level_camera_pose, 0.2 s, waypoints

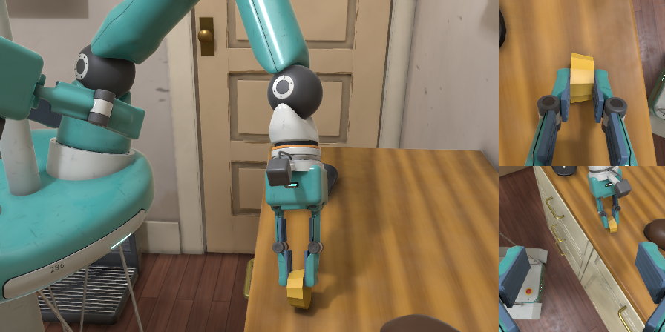R -138 162 451, 52 55 65, 82 -11 -56, 96. L 58 404 551, 0 85 -53, -94 18 28, 19. Camera 448, 0 42 91, 100 1 0
R465540363552555565582489444096 L514601388500585447406518528019

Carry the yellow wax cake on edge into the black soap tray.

L515595393501584446408521532014
